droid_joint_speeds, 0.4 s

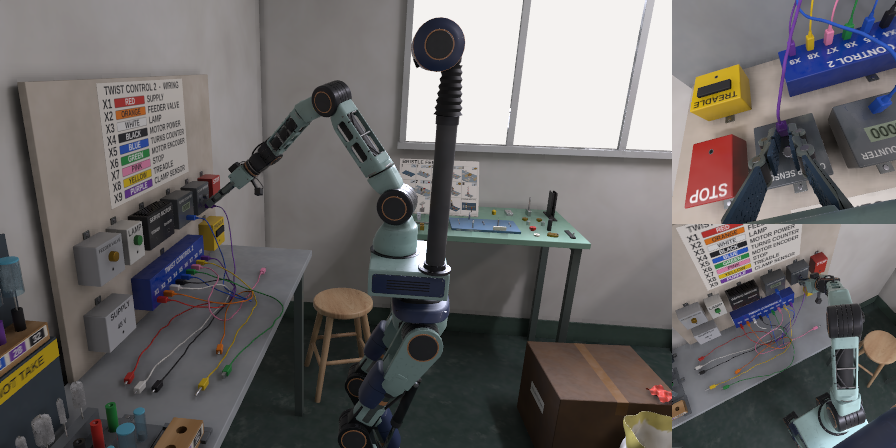R joints 10 31 -22 101 -89 -29 79, 680 -229 273, 77 -1 -64, 1 100 0, 15. Torso joints 382. Base. Camera 44 1430 744, 11 -95 -30, -99 -12 2

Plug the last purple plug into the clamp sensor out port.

[0.00, 0.02, 0.00, -0.03, -0.02, 0.00, 0.02, 1.00, 0.000, 0.000, 0.000, 0.000]
